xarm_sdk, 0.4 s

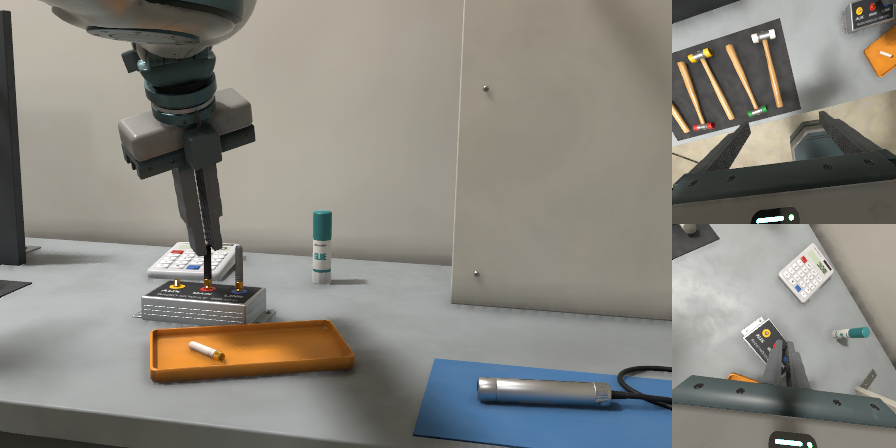R 908 -35 88, 43 11 -90, 73 -63 27, 8. L 674 260 245, 0 0 -100, 0 -100 0, 128. Camera 131 -462 280, 93 32 -19, 33 -94 2
right.set_servo_cartesian([907.6, -35.0, 87.8, 163.3, -20.4, 55.0])
right.set_gripper_position(53)
left.set_servo_cartesian([674.0, 260.5, 244.6, 179.9, 0.1, 0.0])
left.set_gripper_position(850)

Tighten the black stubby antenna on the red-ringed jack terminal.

right.set_servo_cartesian([907.4, -35.3, 85.5, 162.9, -19.7, 56.1])
right.set_gripper_position(113)
left.set_servo_cartesian([674.1, 260.5, 244.5, 180.0, 0.1, 0.0])
